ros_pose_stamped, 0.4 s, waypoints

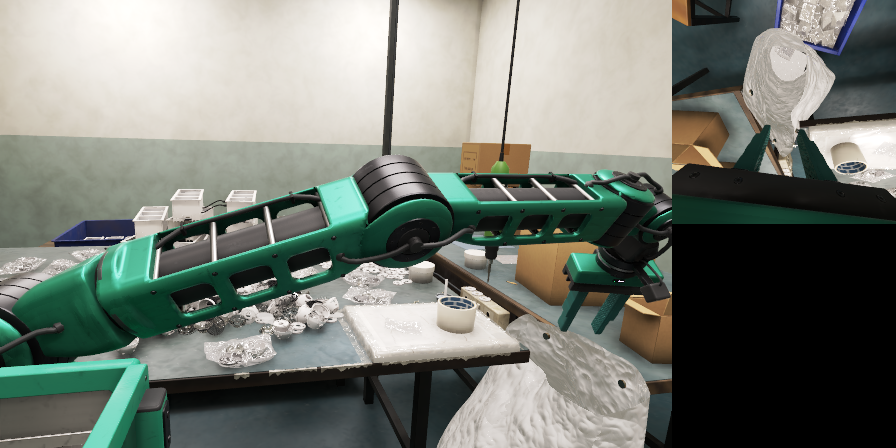R 393 -937 866, 47 -15 -87, 31 95 0, 50. Camera -236 -325 1197, 96 -20 -20, -20 -98 3
pose: {position: {x: 0.3926, y: -0.9370, z: 0.8657}, orientation: {x: 0.153, y: 0.954, z: -0.040, w: 0.253}}
gripper: {position: 0.0500}

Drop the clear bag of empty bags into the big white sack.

pose: {position: {x: 0.3862, y: -0.8833, z: 0.9171}, orientation: {x: 0.152, y: 0.954, z: -0.041, w: 0.255}}
